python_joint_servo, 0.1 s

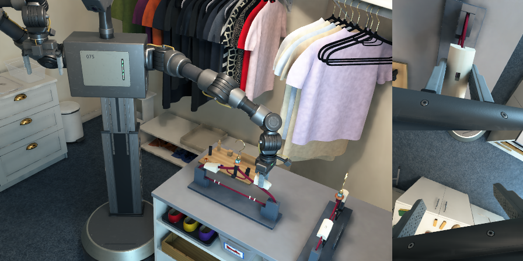R joints 143 32 -89 128 -83 53 -171, 337 -191 610, 0 0 -100, 0 100 0, 110. L joints 90 38 137 46 52 31 48, 477 705 183, 0 0 -100, 80 -60 0, 35. Torso joints 901. Base. Camera 1628 329 1111, -86 6 -51, 4 100 4
right.servo_j([2.494, 0.563, -1.551, 2.229, -1.454, 0.927, -2.977])
right.gripper.move(0.110)
left.servo_j([1.575, 0.665, 2.393, 0.806, 0.909, 0.537, 0.834])
left.gripper.move(0.035)
torso.move(0.901)
base.move(0.000, 0.000, 0.000)

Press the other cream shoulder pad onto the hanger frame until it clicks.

left.servo_j([1.557, 0.670, 2.406, 0.789, 0.907, 0.537, 0.832])
left.gripper.move(0.000)
